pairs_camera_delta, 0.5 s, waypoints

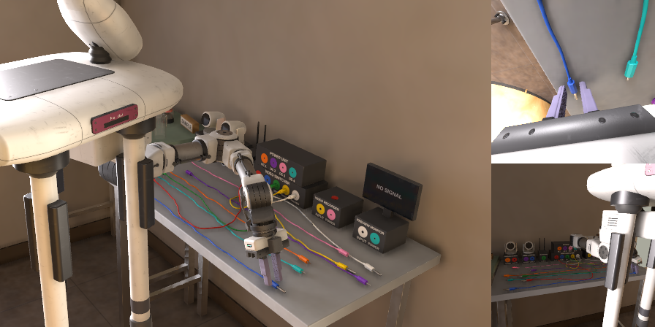R 72 301 1481, 18 98 11, 77 -21 60, 26. Base. Camera 1729, 6 -92 -40

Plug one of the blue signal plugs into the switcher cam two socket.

position x=-1 y=+4 z=+1 grip=-26 | base forward=+0 left=+0 turn_left=+0.0
